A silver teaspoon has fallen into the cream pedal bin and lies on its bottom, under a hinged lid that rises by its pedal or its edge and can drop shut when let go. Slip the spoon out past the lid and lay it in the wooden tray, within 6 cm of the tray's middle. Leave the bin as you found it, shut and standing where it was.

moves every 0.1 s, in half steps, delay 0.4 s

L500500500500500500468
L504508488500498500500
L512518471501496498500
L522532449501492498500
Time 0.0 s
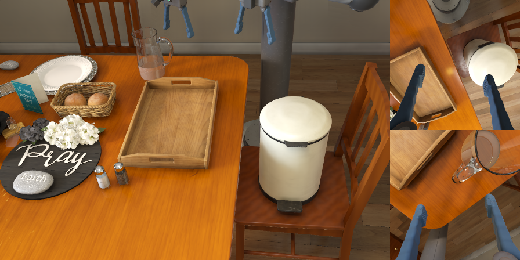C543 R464703626500600500424500565124e439636705 L536679559500600501576500436124e612633531

L529544429501488498500
L534554416501484498500
L538560404502482497500
L541564398502482497500
L542566396502480497500
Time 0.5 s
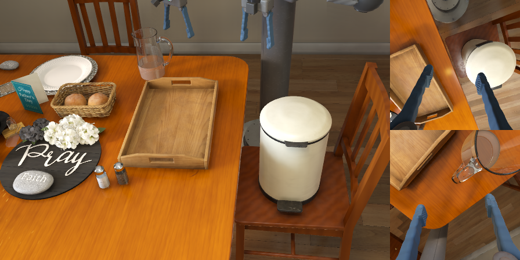C543 R464703626500600500424500565124e439636705 L539682554501600501578500438092e616635531

L543568397501478498500
L543570397501476498500
L542572399501476498500
L541572398503474500500
L538572398503476500500
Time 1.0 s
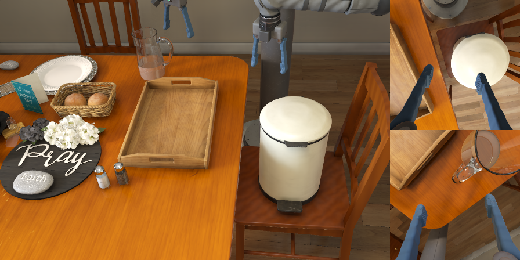C543 R464703626500600500424500565124e439636706 L547696532503600504586500449092e627639533

L538570398503476500500
L535570398501478498500
L534568400501478498500
L530562407500482500500
L526554419500484500500
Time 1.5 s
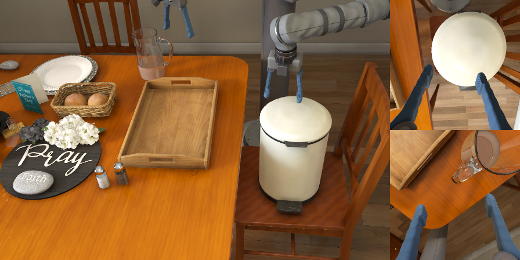C543 R464703626500600500424500565124e439636706 L556712510503600508594500466092e632643534

L519542436500488500500
L514532453500490500500
L507520470
L504510485
hold
